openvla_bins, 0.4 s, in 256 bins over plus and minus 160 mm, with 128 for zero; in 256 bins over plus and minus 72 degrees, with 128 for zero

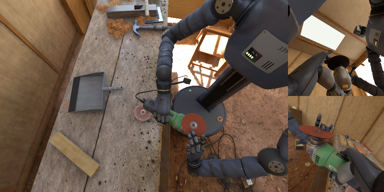R 118 109 679, 24 68 70, -28 73 -62, 27, tips 22 26 122, 18 74 124, 4 61 122, -11 65 121, -28 69 109. L 209 154 605, -28 -95 14, 0 15 99, 96, tips 13 22 118, 25 -136 106, 4 -94 125, -13 -96 121, -38 -123 86. Camera 793, -1 -38 -92

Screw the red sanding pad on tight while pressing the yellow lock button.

131 123 130 128 130 134 31 128 128 128 128 128 128 128 128 128 128 128 128 128 128 128 133 125 129 127 114 93 255 130 129 127 125 139 135 129 102 120 129 101 117 133 128 128
